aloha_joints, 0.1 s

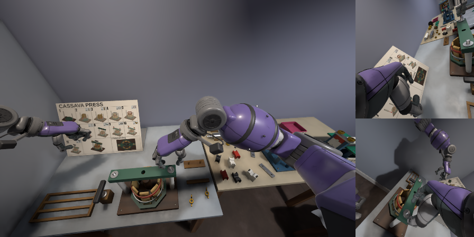R joints 62 48 -47 131 76 -75 -10, 345 -63 230, -1 1 -100, 20 98 1, 36, tips 14 21 125, 24 72 125, 6 72 125, -10 40 66. L joints 94 57 -82 76 112 -58 -52, 551 280 202, 0 0 -100, -50 87 0, 21, tips 17 -22 106, 17 -72 108, 6 -44 74, -10 -40 66. Torso joints 486. Base. Camera 138 -25 606, 73 -22 -65, -29 -96 0
[1.639, 1.003, -1.425, 1.325, 1.949, -1.012, -0.900, 0.22, 0.017, -0.022, 0.106, 0.017, -0.072, 0.108, 0.006, -0.044, 0.074, -0.010, -0.040, 0.066, 1.081, 0.836, -0.821, 2.294, 1.334, -1.315, -0.168, 0.37, 0.014, 0.021, 0.125, 0.024, 0.072, 0.125, 0.006, 0.072, 0.125, -0.010, 0.040, 0.066, 0.486, 0.000, 0.000, 0.000]

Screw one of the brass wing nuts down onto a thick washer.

[1.639, 1.004, -1.425, 1.325, 1.949, -1.012, -0.900, 0.22, 0.017, -0.022, 0.106, 0.017, -0.072, 0.107, 0.006, -0.044, 0.074, -0.010, -0.040, 0.065, 1.080, 0.836, -0.821, 2.294, 1.334, -1.315, -0.168, 0.43, 0.014, 0.013, 0.126, 0.022, 0.082, 0.127, 0.005, 0.063, 0.121, -0.010, 0.040, 0.065, 0.486, 0.000, 0.000, 0.000]
